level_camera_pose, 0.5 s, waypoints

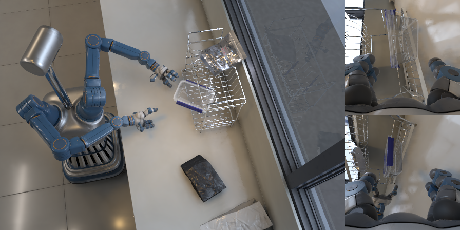R -58 1761 751, 91 29 31, -20 93 -31, 96, tips 0 -60 116, 15 58 117, -15 58 117. L 54 1772 995, 78 23 -59, -22 97 9, 96, tips 0 60 116, 15 -59 117, -15 -59 117. Camera 1870, 3 92 40, 100 -3 0
R485940438591529531480593469096t500500500i500500500m500500500 L513943499578523441478597509096t500500500i500500500m500500500

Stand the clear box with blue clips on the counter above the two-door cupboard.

R500949458591511540490599495096 L517948502576511436492599507096
